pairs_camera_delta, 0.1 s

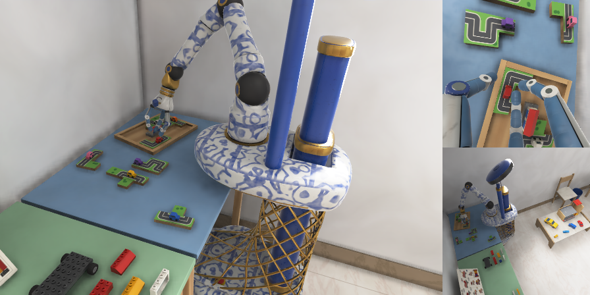R -279 -77 1276, -36 92 19, -72 -40 57, 31, tips 0 -45 147, 11 6 146, -11 6 147. Base. Camera 1436, 7 -86 -51

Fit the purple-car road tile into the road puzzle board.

position x=-9 y=+20 z=-35 rotation rx=+1.5 ry=+18.8 rz=+8.0 grip=+1 thumb thumb_x=+0 thumb_y=-1 thumb_z=+0 index index_x=-1 index_y=+0 index_z=+0 middle middle_x=+0 middle_y=+0 middle_z=+0 | base forward=+0 left=+0 turn_left=+0.0
